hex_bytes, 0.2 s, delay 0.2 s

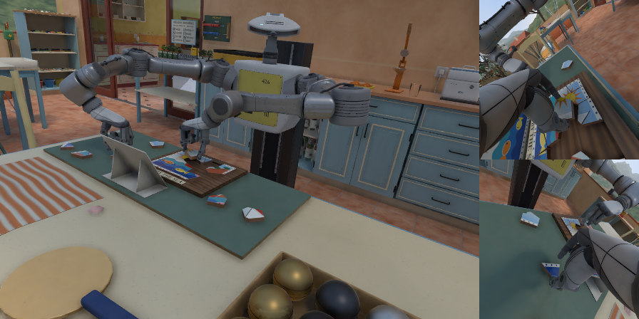R -395 394 1011, 3 100 0, 100 -3 8, 28, tips 14 20 134, 17 82 135, 7 47 80, -11 43 71. L -132 376 975, -12 99 7, 86 14 -50, 31, tips 13 -17 134, 16 -80 135, 7 -48 68, -11 -47 60. Base. Camera 444, 3 37 93, 100 -8 0

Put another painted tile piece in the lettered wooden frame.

800800800800800800B978008008008008008008008008008008008008067FF828800800800D8D800800800800800800800800800800800800800800800
